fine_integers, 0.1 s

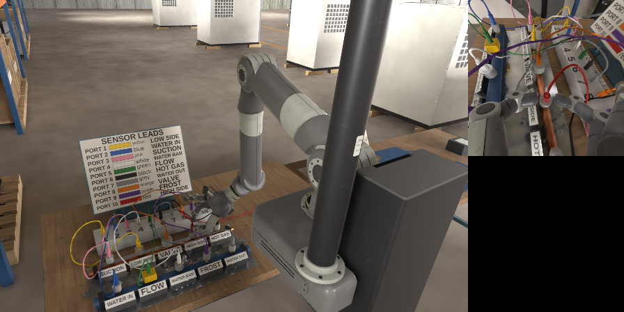R 547 144 104, 25 71 -66, 96 -28 6, 26, tips 0 -26 158, 30 124 157, 0 24 160, -30 131 151. Base. Camera -367 541 898, 76 -47 -45, -51 -86 3
54696,14368,10416,-19965,-15342,-9570,2608,0,-2563,15768,3034,12446,15682,0,2375,15982,-3034,13080,15089,0,0,0

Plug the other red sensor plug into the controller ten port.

53488,12640,13396,-20049,-15442,-9507,2624,0,-2565,15740,3034,12517,15647,0,2353,15982,-3034,12480,15689,1,1,-1
